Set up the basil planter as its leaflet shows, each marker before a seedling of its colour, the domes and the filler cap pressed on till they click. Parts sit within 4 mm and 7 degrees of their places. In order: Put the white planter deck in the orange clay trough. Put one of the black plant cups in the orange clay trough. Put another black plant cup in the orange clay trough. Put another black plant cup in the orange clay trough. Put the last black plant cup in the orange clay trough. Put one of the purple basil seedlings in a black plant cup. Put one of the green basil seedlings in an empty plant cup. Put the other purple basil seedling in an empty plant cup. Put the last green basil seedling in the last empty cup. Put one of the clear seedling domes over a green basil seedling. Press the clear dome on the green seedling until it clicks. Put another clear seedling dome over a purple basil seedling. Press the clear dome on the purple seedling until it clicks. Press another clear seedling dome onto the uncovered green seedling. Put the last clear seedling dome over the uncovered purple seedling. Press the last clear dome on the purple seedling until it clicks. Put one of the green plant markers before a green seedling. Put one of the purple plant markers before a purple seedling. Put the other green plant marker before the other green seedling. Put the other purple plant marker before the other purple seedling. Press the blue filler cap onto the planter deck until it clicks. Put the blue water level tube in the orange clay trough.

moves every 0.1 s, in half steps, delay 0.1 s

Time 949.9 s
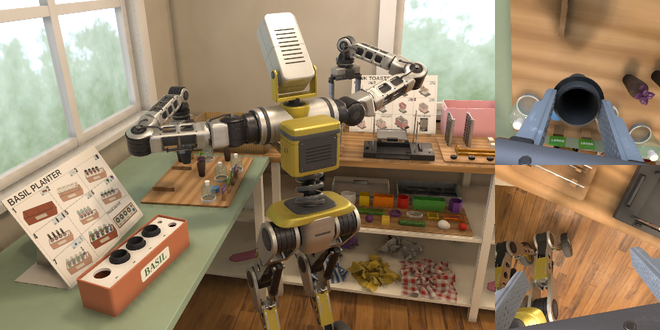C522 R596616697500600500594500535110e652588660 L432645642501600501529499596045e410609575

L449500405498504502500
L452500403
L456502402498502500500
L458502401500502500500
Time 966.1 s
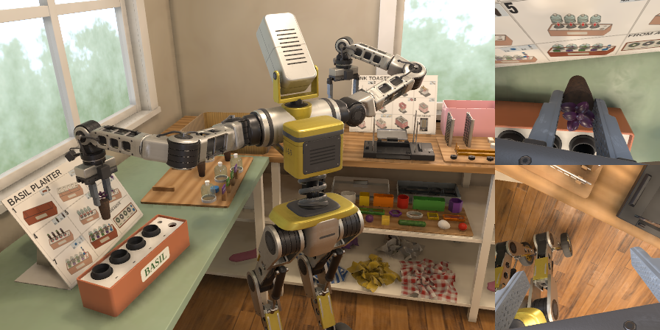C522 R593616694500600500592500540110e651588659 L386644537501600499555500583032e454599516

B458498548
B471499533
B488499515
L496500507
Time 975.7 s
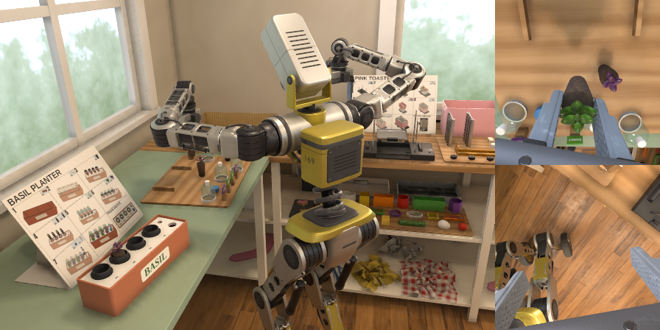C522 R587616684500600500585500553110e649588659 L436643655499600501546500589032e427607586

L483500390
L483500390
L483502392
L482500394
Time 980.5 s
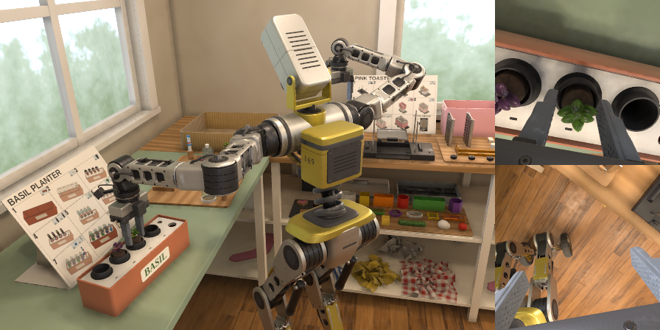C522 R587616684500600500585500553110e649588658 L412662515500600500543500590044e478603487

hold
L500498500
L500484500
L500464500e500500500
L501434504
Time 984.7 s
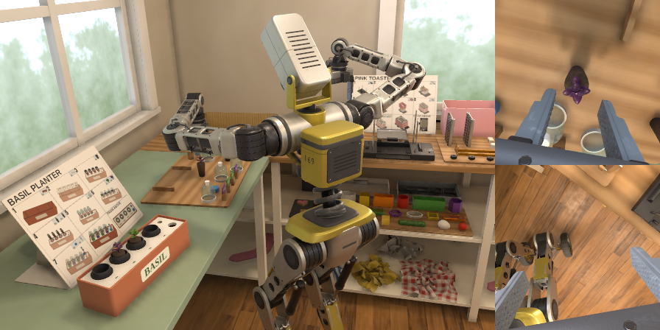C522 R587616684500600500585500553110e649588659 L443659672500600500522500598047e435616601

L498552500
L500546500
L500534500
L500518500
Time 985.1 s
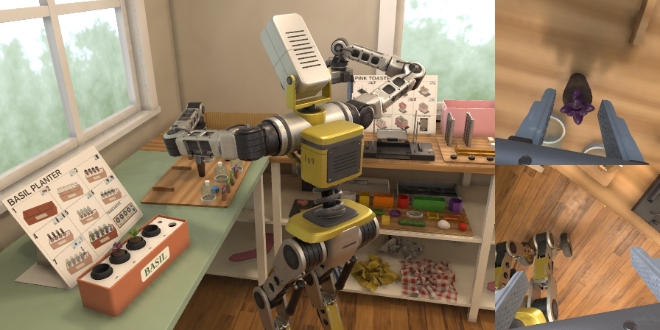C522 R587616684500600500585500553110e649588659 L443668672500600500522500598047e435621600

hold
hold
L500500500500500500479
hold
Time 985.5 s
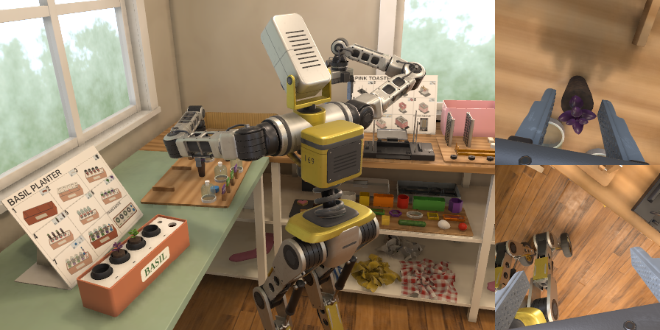C522 R587616684500600500585500553110e649588659 L443671672500600500522500598047e435622600

hold
hold
L500498498
L500488492
L496476481
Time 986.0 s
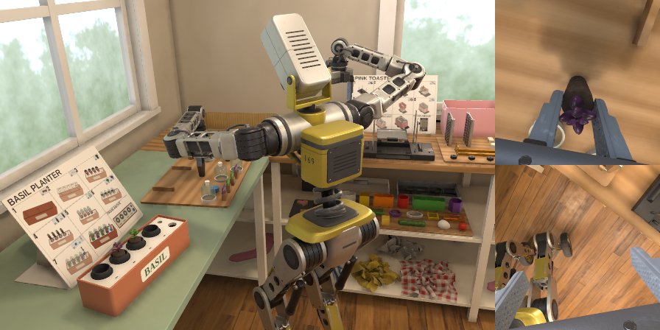C522 R587616684500600500585500553110e649588659 L443671671500600500522500598031e435622600

L493470449500502498500e470488450
L487472419500504498500e458488421
L483474402500504500500
L484476396500504500500
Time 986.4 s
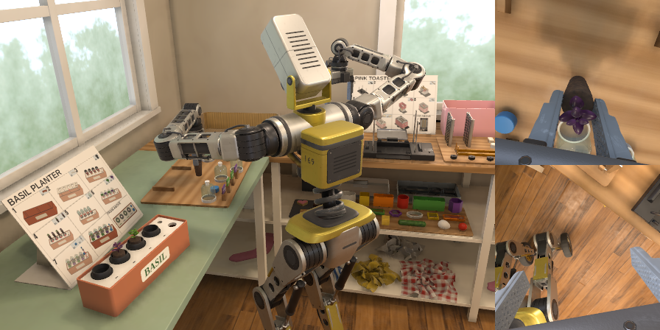C522 R587616684500600500585500553110e649588658 L441665661500600501523499597031e429620590

L484480394498506500500
L484482394
L484482394498504498500
L484482394498506498500
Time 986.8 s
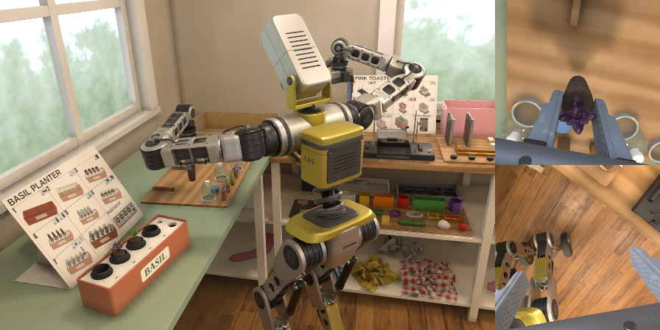C522 R587616684500600500585500553110e649588658 L437660636500600501526499596031e423618569

L484482394498506500500
L482482394498504500500
L482482394498504500500
L484482394498506500500
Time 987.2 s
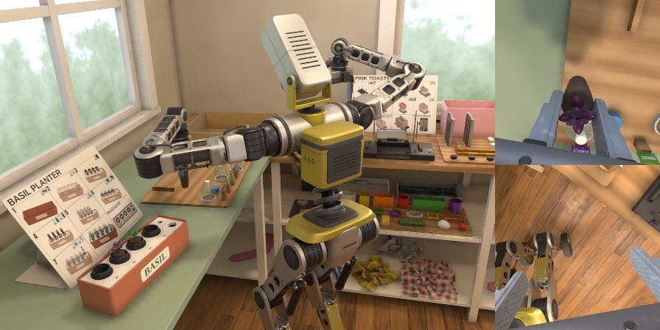C522 R587616684500600500585500553110e649588658 L433656613500600501530499595031e423615545

L484482394498506500500
L482482396500504500500
L482482396500504500500
L484482394498506500500e570478407
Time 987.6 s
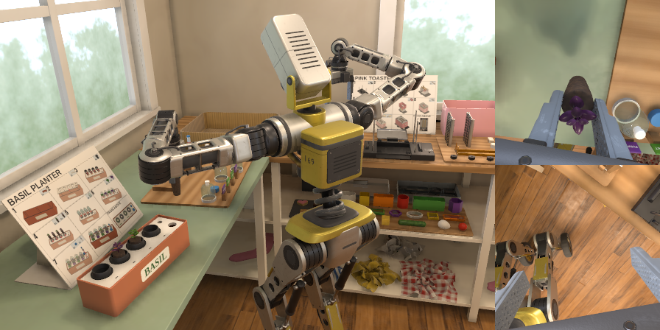C522 R587616684500600500585500553110e649588658 L430653593500600501533499594031e432609522

L484482396e573486418
L484482396500504500500e579490427
L484482396500506500500
L484482394
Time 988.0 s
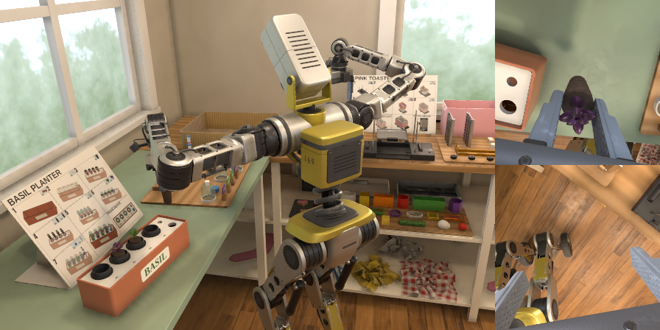C522 R587616684500600500585500553110e649588658 L426648567500600501537499593031e449605502

L482482396498504500500
L484486396498506500500e578480464
L484488398e572482471
L484490404498504500500
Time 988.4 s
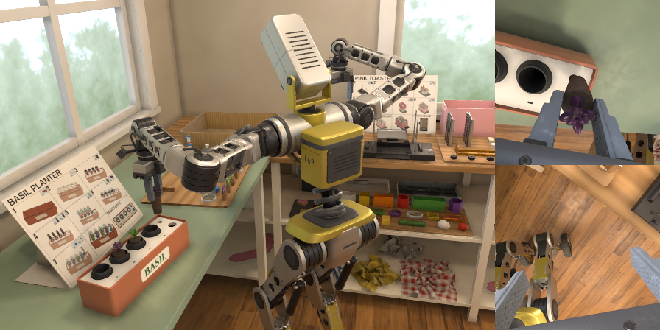C522 R587616684500600500585500553110e649588658 L422645545501600501541499591031e466602492

L487500428
L493506456500502500500
L496506481
hold
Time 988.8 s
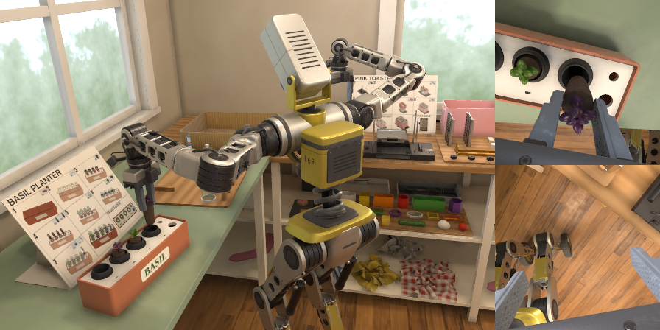C522 R587616684500600500585500553110e649588658 L420645531501600501542499591031e476601488

L500500500
hold
L500502500
L500512502498500502500
L500526502
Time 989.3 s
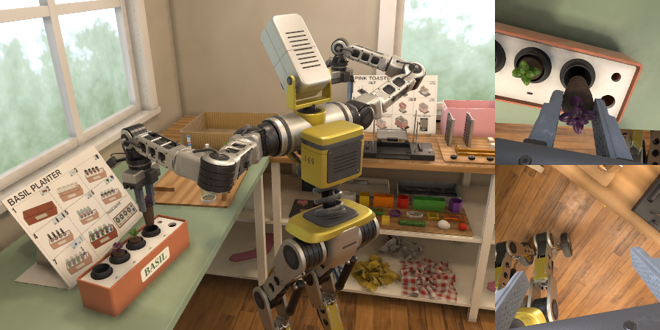C522 R587616684500600500585500553110e649588658 L420645531501600500542499591031e476601488

L500542500
L500554500
L500552500
L500544500
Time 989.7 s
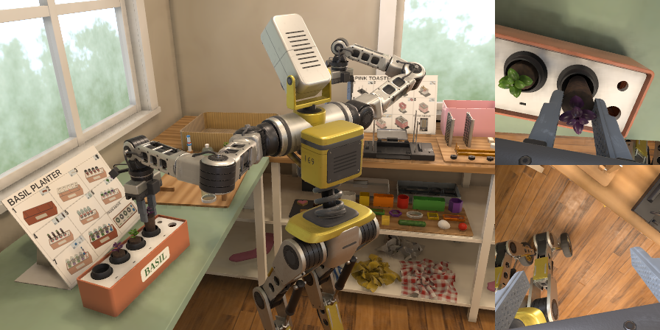C522 R587616684500600500585500553110e649588658 L420655531500600499542500591031e477602488

L500534500e500514498
L500524500e498514500
L500512500e500504500
hold
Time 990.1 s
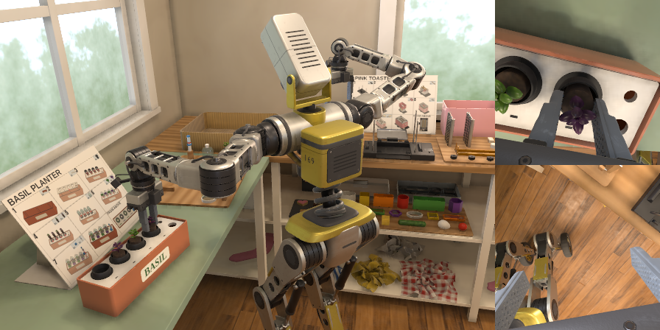C522 R587616684500600500585500553110e649588659 L420662531500600500542500591031e477605488

hold
hold
L500500500500500500512
hold
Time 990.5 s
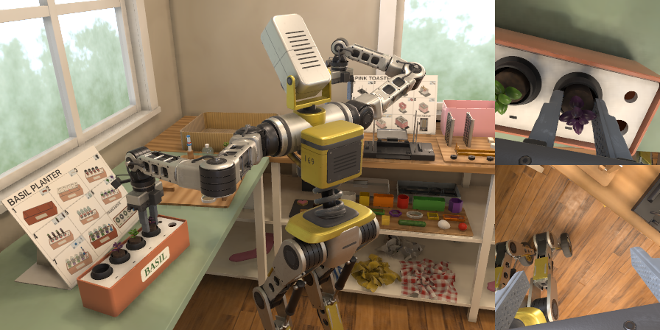C522 R587616684500600500585500553110e649588658 L420662531500600499542500591031e477604488

hold
hold
L500496500
L500484500
L500466500
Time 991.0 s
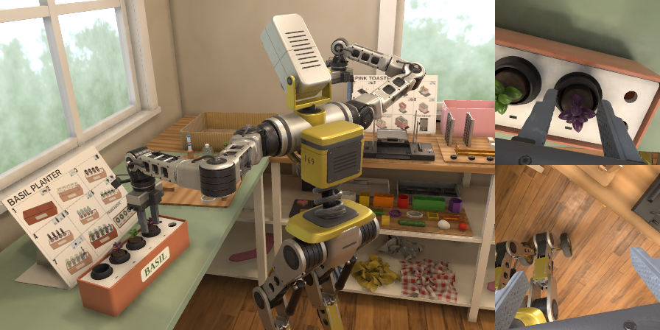C522 R587616684500600500585500553110e649588658 L420662531500600499542500591043e477604488

L501438504
L503418513
L510438547500498500500
L519474582500494500500e451496518
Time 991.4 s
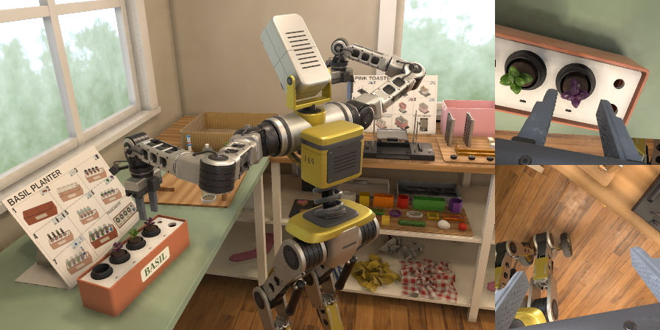C522 R587616684500600500585500553110e649588658 L420649532500600500542501591043e476602488

L523498601500492500500e440500522
L524506606500492500500e430498530
L526508604500494498500e424498537
L526510604500494498500e418504545
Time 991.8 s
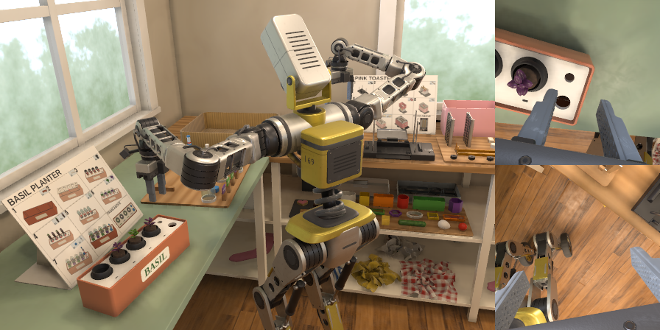C522 R587616684500600500585500553110e649588658 L425646552499600499538501593043e464601493

L526510604502492500500e413516559
L526510604502492500500
L526508604502492500500
L526508604500492500500
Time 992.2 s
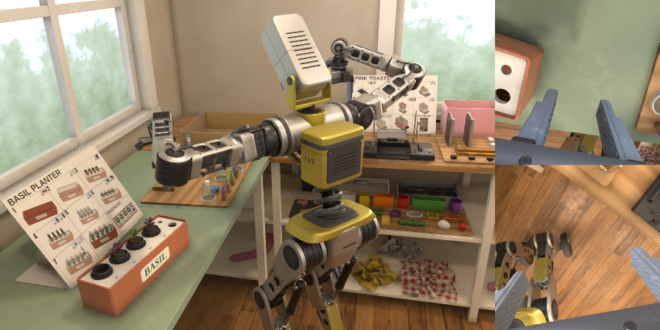C522 R587616684500600500585500553110e649588658 L430648572500600499533501594043e445603505

L526510604500492500500
L526510604502492498500
L527510602502494500500
L527510602500494500500
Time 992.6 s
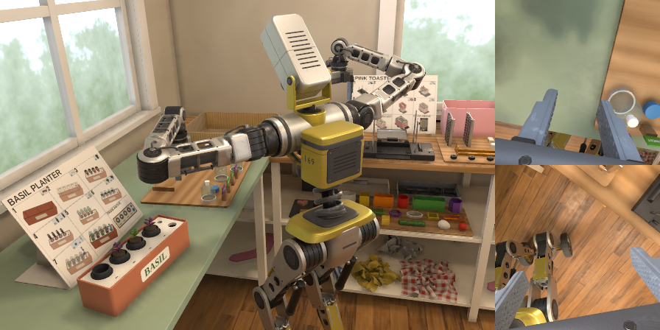C522 R587616684500600500585500553110e649588658 L437650598500600499527501596043e429610528

L528508605500492500500
L528508605502492500503
L529510603502494500500e494514611
L529510603500494500500e501496607
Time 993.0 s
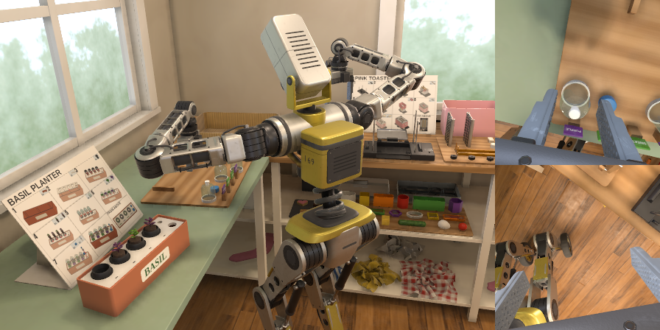C522 R587616684500600500585500553110e649588658 L443652620500600499522501598047e422618554

L529508603502492500500e508488602
L529508603502492500500e515490598
L529510603502494500500e524492597
L529510603502494500500
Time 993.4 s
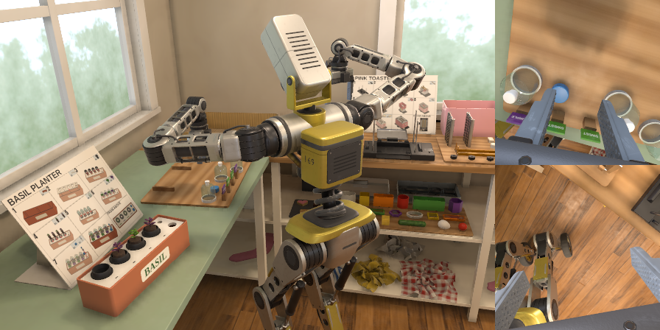C522 R587616684500600500585500553110e649588658 L449654642500600499516501599046e424616577

L529508603502492500500
L529508603502492500500
L527510600502494500500
L526508594502494500500
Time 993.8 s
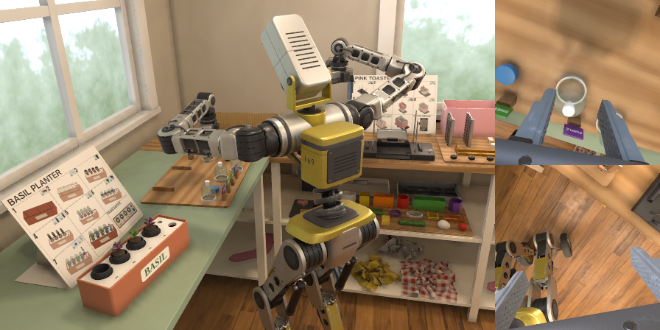C522 R587616684500600500585500553110e649588658 L456656665500600499510501599046e433616598

L519506572
L512504546502498500500
L504502521
hold
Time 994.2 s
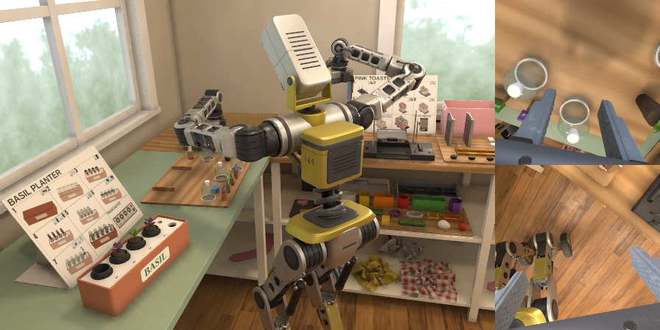C522 R587616684500600500585500553110e649588658 L461658680500600499507501600046e444615612

L500500502
hold
B502500498
B510500488
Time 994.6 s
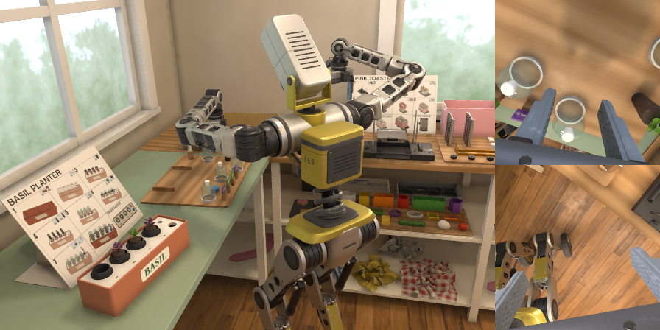C522 R587616684500600500585500553110e649588658 L461658681500600500507500600046e444615612

B525499472
B538498457
R501502504 B543498452
L502502502 B536499458
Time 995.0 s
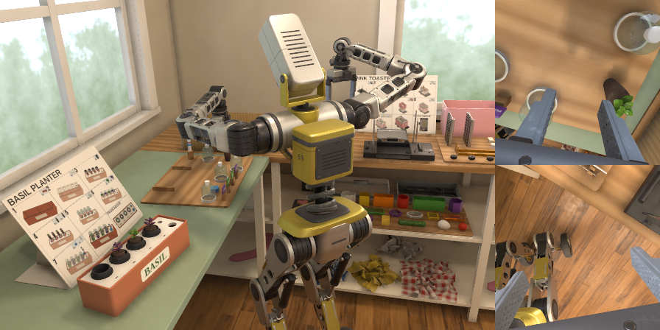C522 R591616691500600500590500544110e650588659 L465658700500600500517500599046e442615628

B521500475
hold
R498498498 L497496495
hold
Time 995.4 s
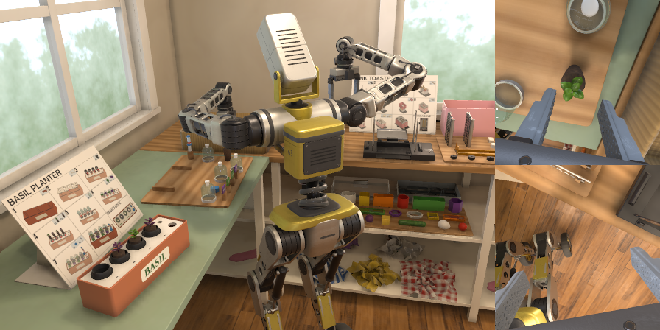C522 R594616694500600500592500539110e652588659 L469658712500600499523501597046e442615647

hold
hold
hold
L500512498
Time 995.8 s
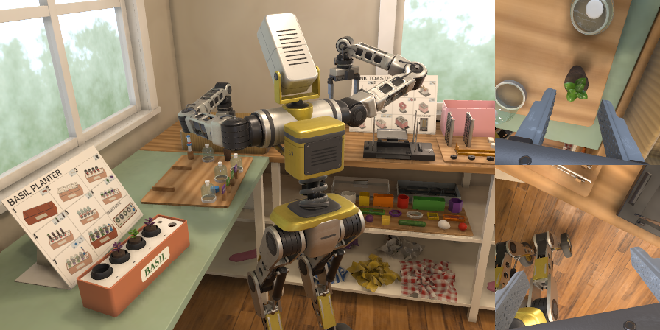C522 R594616694500600500592500539110e651588659 L469658711500600500523500597046e442615646

L498528498
L498544498500498500500
L498552500
L500546500
